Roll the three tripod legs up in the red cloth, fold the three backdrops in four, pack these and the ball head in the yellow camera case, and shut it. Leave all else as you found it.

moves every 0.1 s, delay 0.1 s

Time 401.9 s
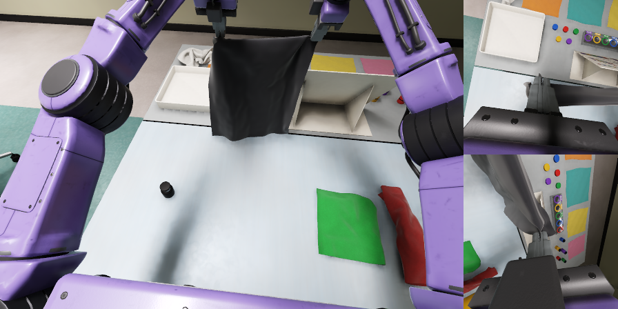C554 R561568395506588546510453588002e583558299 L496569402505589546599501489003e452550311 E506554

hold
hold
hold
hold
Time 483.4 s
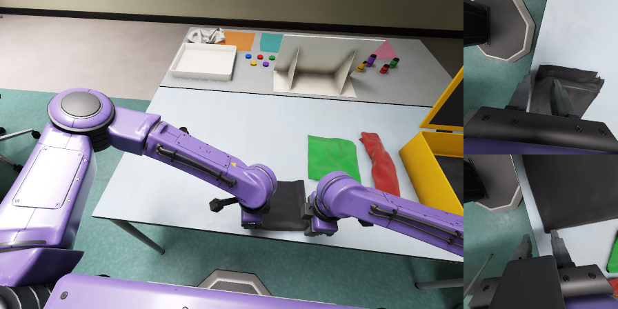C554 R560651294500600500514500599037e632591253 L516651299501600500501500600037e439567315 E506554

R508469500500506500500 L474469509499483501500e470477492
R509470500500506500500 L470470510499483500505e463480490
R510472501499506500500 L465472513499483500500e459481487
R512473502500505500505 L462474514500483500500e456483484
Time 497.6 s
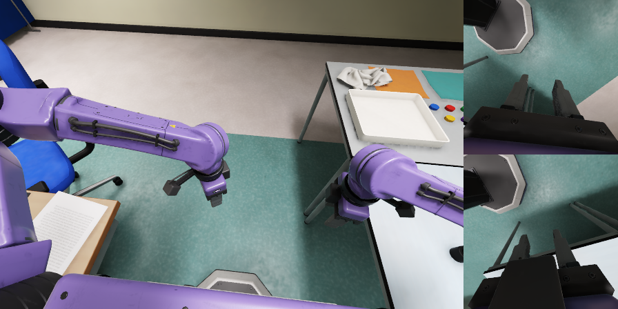C554 R568632295499600500528500596045e636580246 L491632309500600500460500592045e411553304 E506554

B551501505
B554502504
B558502503
B561501501
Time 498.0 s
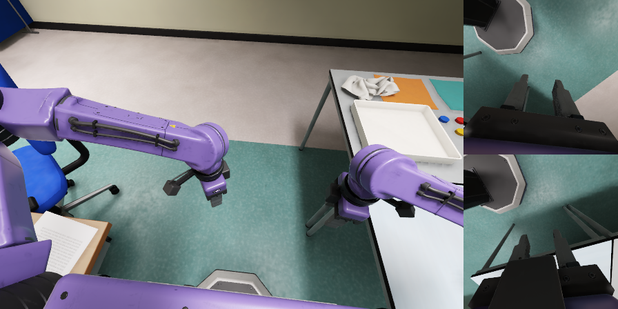C554 R568632295499600500528500596045e636580246 L491632308500600500460500592045e411553304 E506554

B564501499
B567501499
B570501500
B572501498
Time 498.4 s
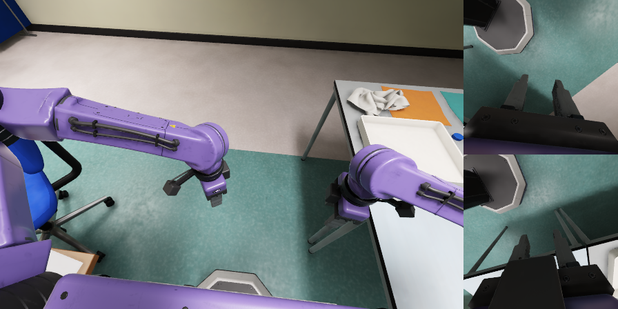C554 R568632295499600500528500596045e636580246 L491632308500600500460500592045e411553304 E506554

B574501498
B575501498
B577501498
B578501498
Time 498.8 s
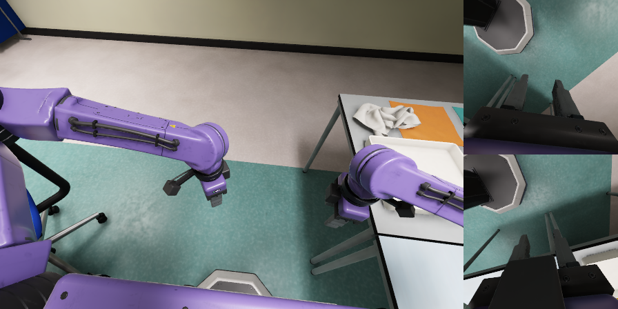C554 R568632295499600500528500596045e636580246 L491632308500600500460500592045e411553304 E506554

B580500498
B580500498
B581500498
B581500500
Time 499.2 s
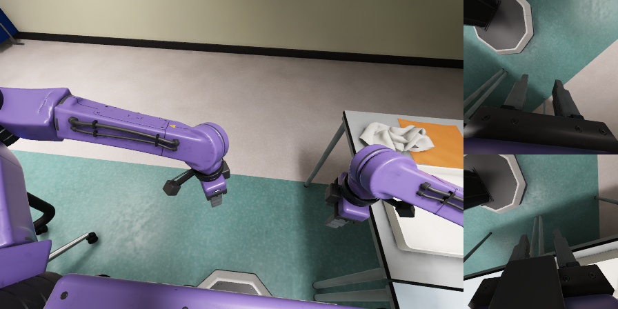C554 R568632295499600500528500596045e636580246 L491632308500600500460500592045e411553304 E506554

B581500499
B580500500
B579500500
B578500500
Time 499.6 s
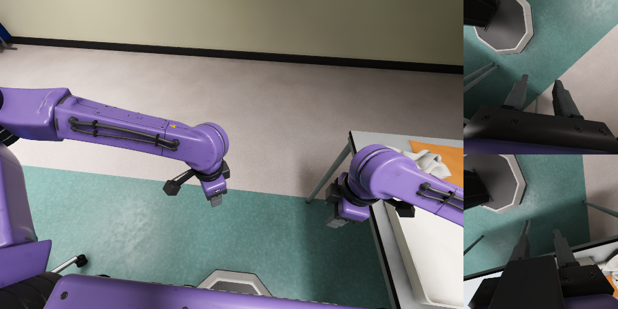C554 R568632295499600500528500596045e636580246 L491632308500600499460500592045e411553304 E506554

B577500500
B576500500
B574500500
B571500500
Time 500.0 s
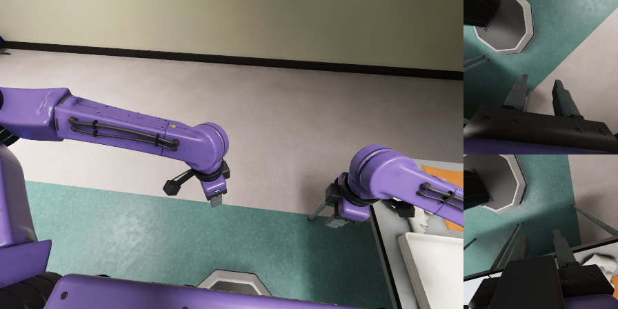C554 R568632295499600500528500596045e637580250 L491632308500600499460500592045e411553308 E506554

B569500500
B567500500
B564500499
B560500500
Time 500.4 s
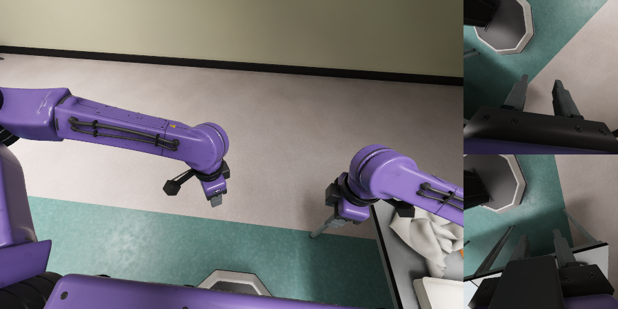C554 R568632295499600500528500596045e636580246 L491632308500600499460500592045e411553304 E506554

B557500500
B554500500
B550500500
B546500500
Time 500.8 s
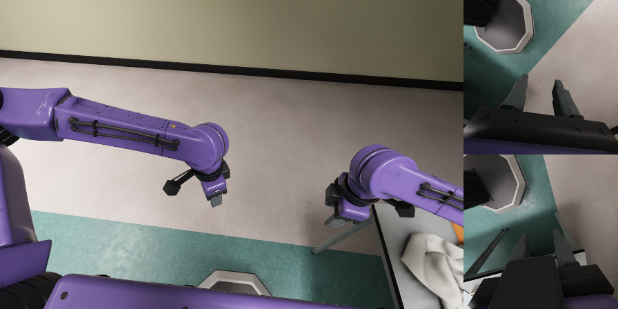C554 R568632295499600500528500596045e636580246 L491632308500600499460501592045e411553304 E506554

B542500500
B538500500
B534500500
B529500500
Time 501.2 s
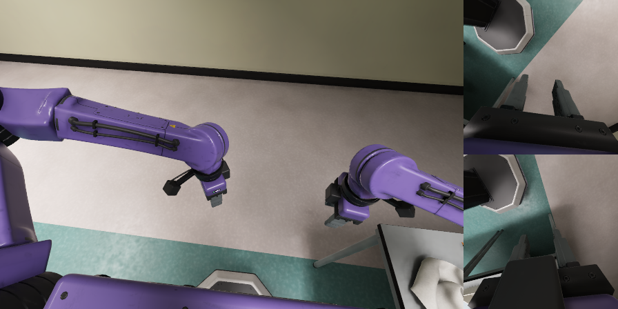C554 R568632295499600500528500596045e636580246 L491632308500600499460501592045e411553304 E506554

B525500500
B520500500
B515500500
B510500500
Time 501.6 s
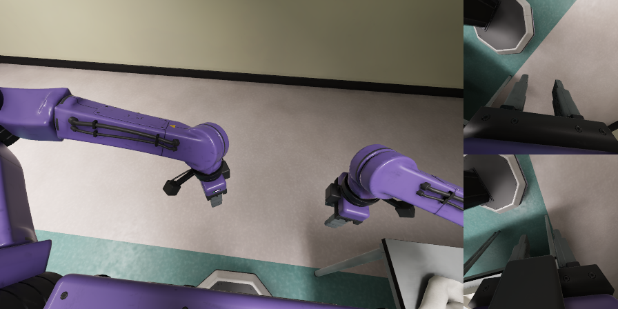C554 R568632295499600500528500596045e636580247 L491632308500600499460501592045e411553305 E506554

B506500500
B503500499
B501500495
B502500488
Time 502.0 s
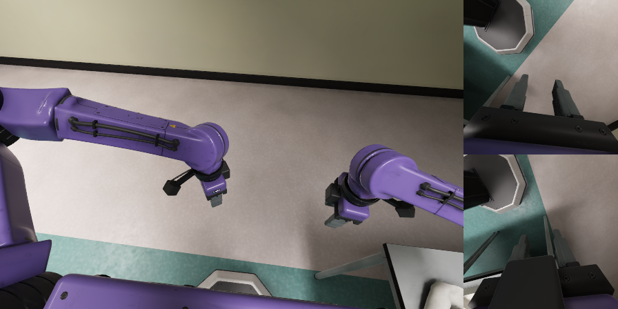C554 R568632295499600500528500596045e636580246 L491632308500600499460501592045e411553304 E506554

B505500479
B507500472
B508500465
R501500500 L501500501 B510500458
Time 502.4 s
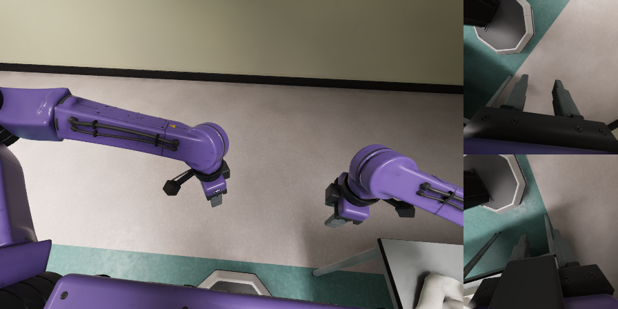C554 R568632295499600500528500596045e636580246 L491632308500600500460500592045e411553304 E506554

B512500451
L501500500 B513499445
B514499440
B516499435
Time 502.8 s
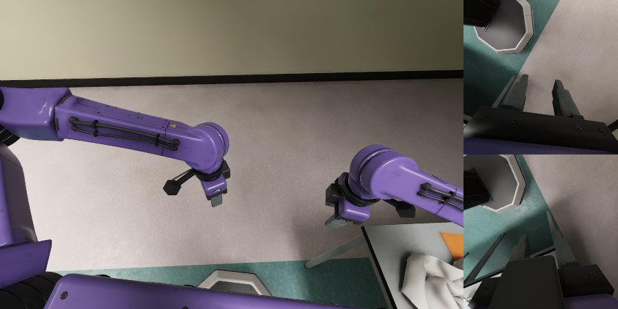C554 R568632295499600500528500596045e637580246 L491632309500600500460500592045e411553304 E506554

B517499431
B518499425
L501500500 B519499421
R501500499 B520499418
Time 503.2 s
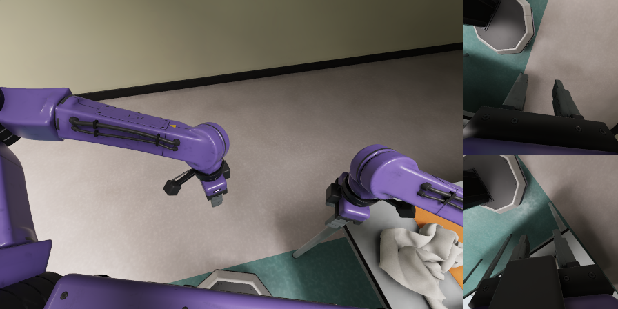C554 R568632295499600500528500596045e637580246 L491632308500600499460501592045e411553304 E506554

B520498415
B521498412
B521498410
B522498410
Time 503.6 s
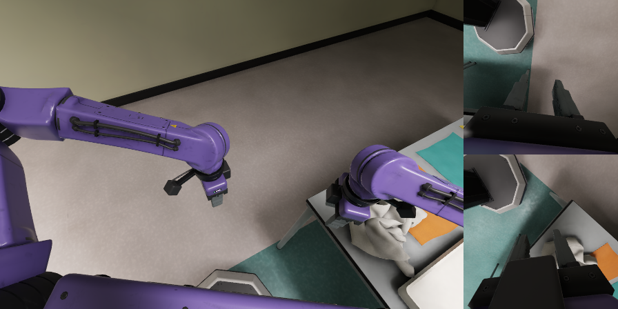C554 R568632295499600500528500596045e637580245 L492632308500600499460501592045e411553304 E506554

B522498409
B522498410
B521498410
B521498412
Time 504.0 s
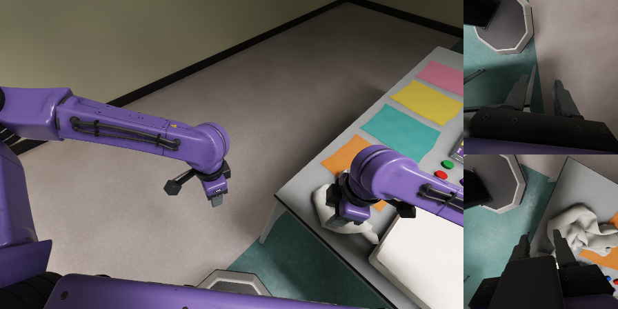C554 R568632294499600500528500596045e636580245 L491632308500600499460501592045e411553304 E506554

B521498414
B521498417
B520498419
B519498423
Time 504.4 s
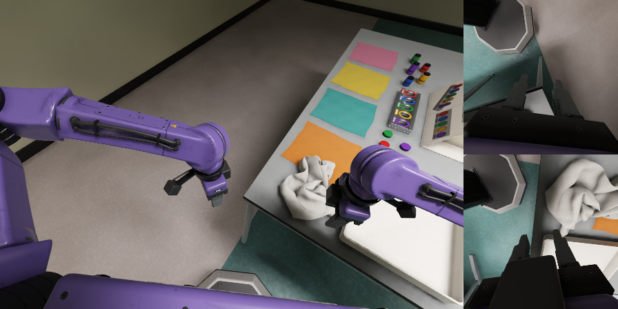C554 R568632295499600500528500596045e636580246 L491632308500600499460500592045e411553304 E506554

B517498427
B516499432
B515499437
B514499442
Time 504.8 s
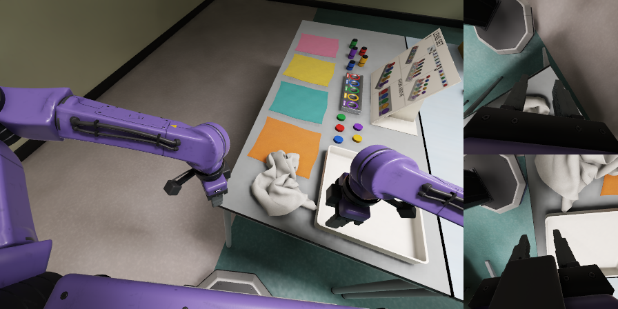C554 R568632295499600500528500596045e636580245 L491632308500600499460501592045e411553304 E506554

L499500500 B513499447
B511499454
R499500500 B510499461
B508499467
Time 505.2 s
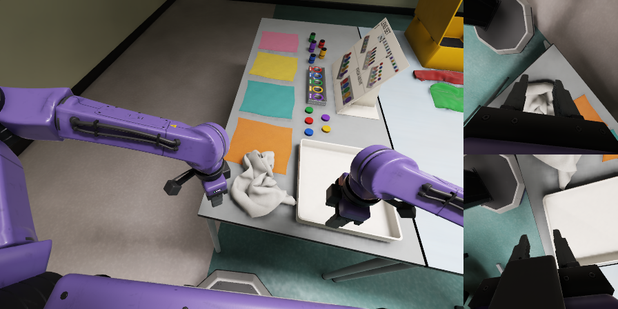C554 R568632295499600500528500596045e636580245 L491632308500600499460501592045e411553304 E506554

B506499474
B504499481
B503499488
R499500500 L499499499
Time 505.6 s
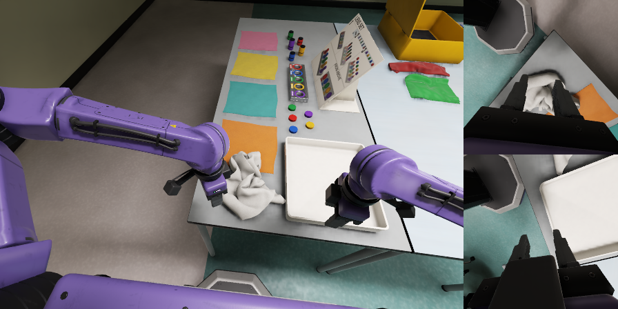C554 R568632295499600500528500596045e636580246 L491632308500600499460500592045e411553304 E506554

hold
hold
hold
hold
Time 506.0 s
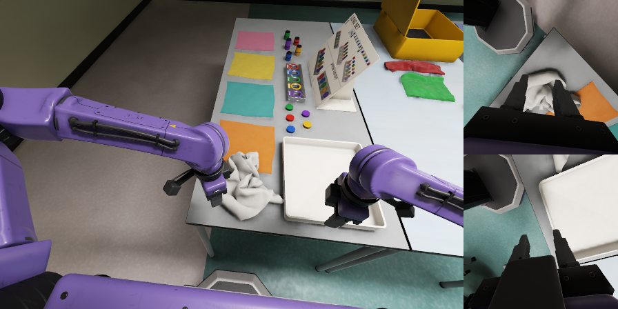C554 R568632295499600500528500596045e636580246 L491632308500600499460500592045e411552304 E506554

B500500500
R498500502 L500500502500501500500
R495501505500500500505 L500501504500502500505
R489502511500499500500 L500502508500504500500
R484503517500499500509 L501503511500506500510
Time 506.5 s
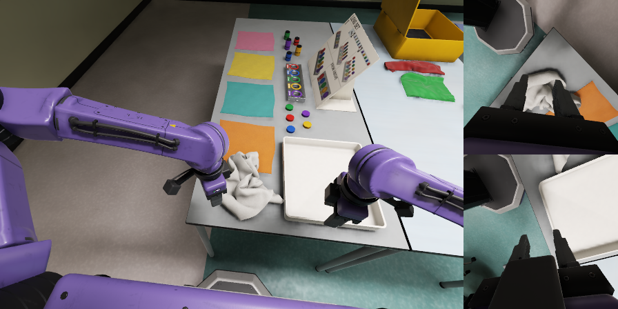C554 R567632295499600500528500596046e636580247 L491632309500600500460500592045e411553304 E506554

R479504523500498500500 L501504516500508500500
R475505526500498500505 L501505518500510500505
R473505528 L501506520500511500500
R472505528500498500505e478513539 L501506520500511500505
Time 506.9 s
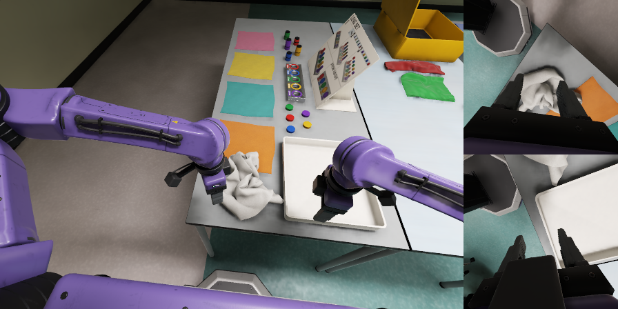C554 R561633302499600500526500597060e632583257 L491633313500600499468501595060e411554305 E506554

R472505529501498500500 L501505520501511500500
R472505529501497500505 L501505520501511500505e502511504
R472505529 L501505520501511500500
R472505529500498500505 L501506520500511500505
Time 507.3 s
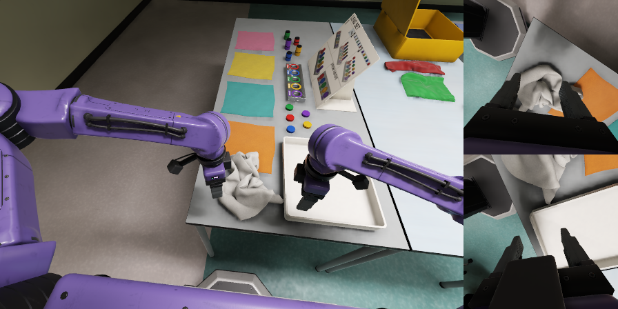C554 R552635311500600500524500597070e625587270 L492635320500600500480500598070e412557306 E506554

R473506529500498500500 L501505521500511500500
R473505528500498500503e472508527 L502505520500511499504
R475505526501498500500 L501504519501510499500
R477504523501498500500 L501505516501509500500
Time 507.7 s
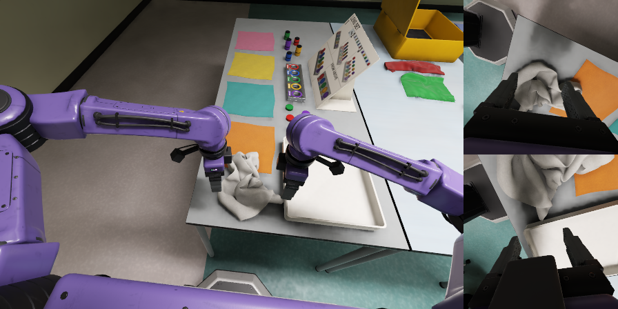C554 R543637320500600499522501598078e616589280 L492637326500600499493500600079e414560307 E506554

R483503518 L500503512501507500500
R488502512 L501502508
R494501507 L501501505500502500500
hold
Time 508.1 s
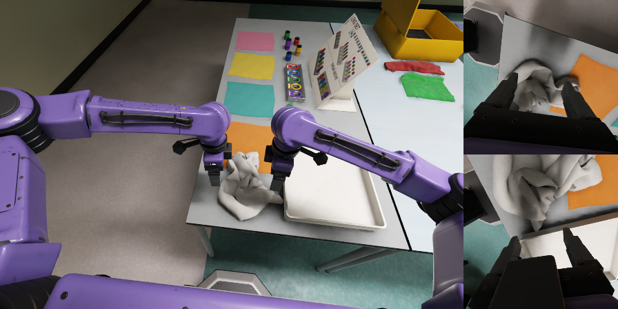C554 R537638327500600500520500598078e609591286 L493638331500600500501500600079e415562308 E506554

hold
hold
R499500502500501500500 L498500499
R498501504500503500500 L497499497500499500500
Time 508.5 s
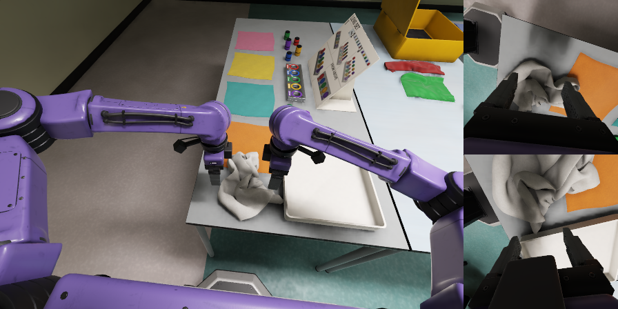C554 R536638328500600500520500598078e609591286 L493638332500600500502500600079e415562308 E506554

R495502508500508500500 L494498495500498500500
R492503512500512500500 L491498493500497500496e489501495
R489504516500516500500 L488497491500496500500
R487505520500518500500e484503510 L485497490500495500500
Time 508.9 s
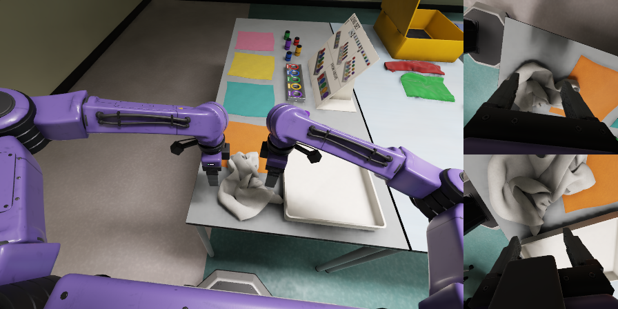C554 R535639331500600500529500596078e607590288 L491638330500600500500500600075e413561307 E506554

R486506521500519500500 L484496489500494500500
R486506522500520500497 L484496488500494500495
R486506522500520500500 L484496488500494500500
R486505522501520500500 L485496488500494500500
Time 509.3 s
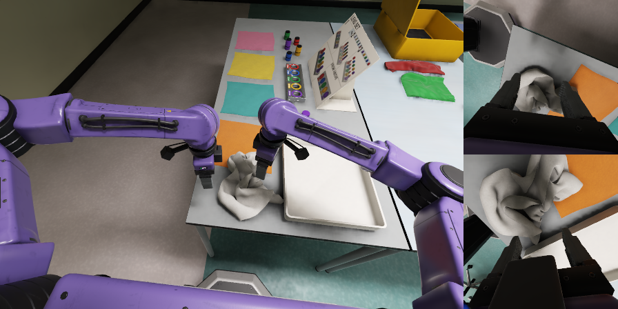C554 R531640337500600499546501589075e601590291 L486637327500600500494500600070e408561305 E506554

R486505522501520500500e480502509 L484496488500494500500
R486505522501520500500 L484496488500494500495
R486506521501520501500 L484497488499495500500
R486505522501520501497 L484496488499495500500
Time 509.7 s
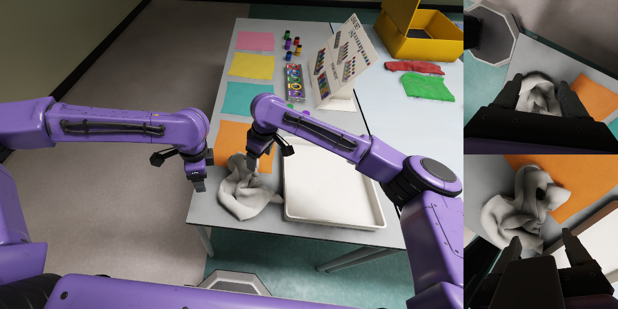C554 R526643345500600499567500574075e594590295 L480635323500600501487499599065e403560301 E506554

R486505522501521500500 L484496488499495500500
R486505522500520500500 L485496488500494501496
R487505520500519500500e476500507 L486497489500495501500e486501489
R488504518501517500500 L487497490500495500500
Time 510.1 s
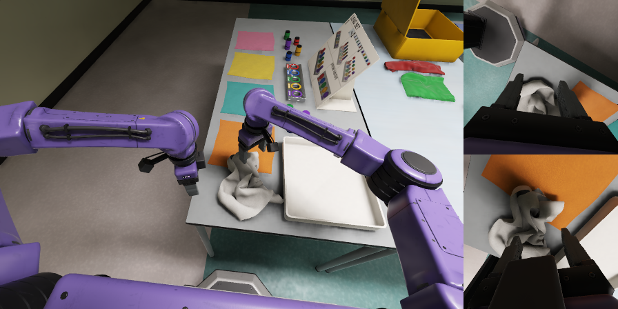C554 R521644352500600499582500557072e586589298 L475634319500600500481500598061e397559297 E506554

R491503513501513500500 L490498492
R494502510501509500500 L493498495500497500500
L496499497
hold
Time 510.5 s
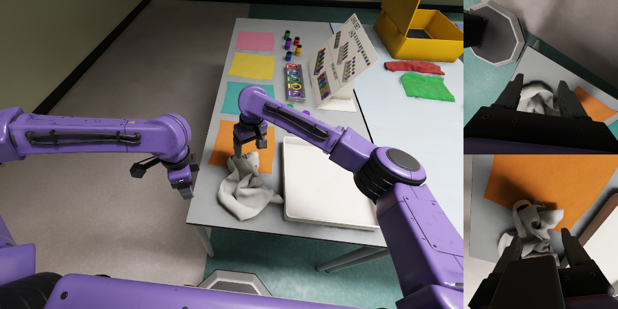C554 R518645356500600500590500544072e580589300 L472633316501600500477500597061e394560293 E506554

hold
hold
hold
R498502500500499500497
R497505500500498500492
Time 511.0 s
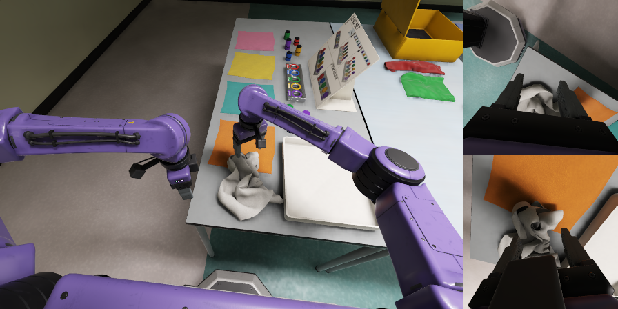C554 R518646357500600500590500544072e579589300 L472633316500600500476500597061e393559293 E506554

R494510499500496500500
R492515499500495500492
R491520499500493500500
R491524499500492500495e489515498
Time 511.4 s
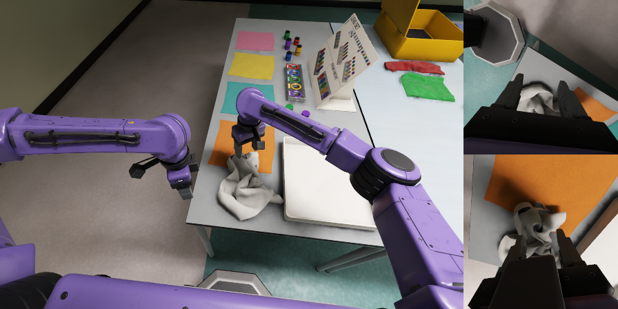C554 R516648357500600500588500547056e578590300 L472633316500600500476500597061e393559293 E506554

R493527499500492501500
R494528499501493501500
R497529500501495500500
R498528500
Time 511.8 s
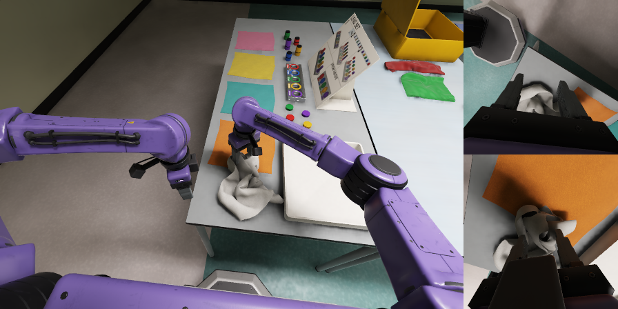C554 R514656356500600500584501554051e575595299 L472633316500600500476500597061e393559293 E506554

R499527500500498500500
R500523500500499500497e495512496
R500518500500499500496
R500513499
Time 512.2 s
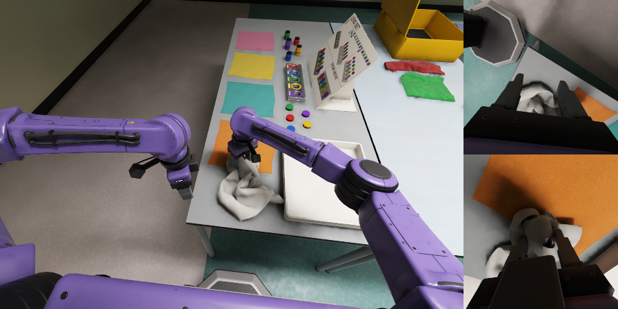C554 R514665357500600500583500556048e573598298 L472633316500600500476500597061e393559293 E506554

R500507500500500500503
hold
hold
hold
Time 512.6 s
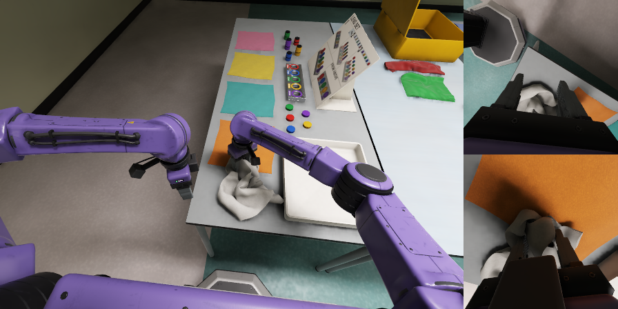C554 R513668357500600500582500557050e572600298 L472633316500600500476500597061e393559293 E506554

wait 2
R500501500500500500490
R500501500500500500490
R500500500500500500490
R500500500500500500490
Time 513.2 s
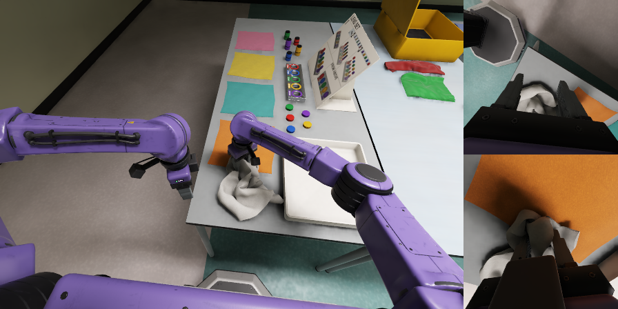C554 R513668357500600500582500557041e572600298 L472633316500600500476500597061e393559293 E506554

R500500500500500500490
R500500500500500500490
R500500500500500500490
R500500500500500500490
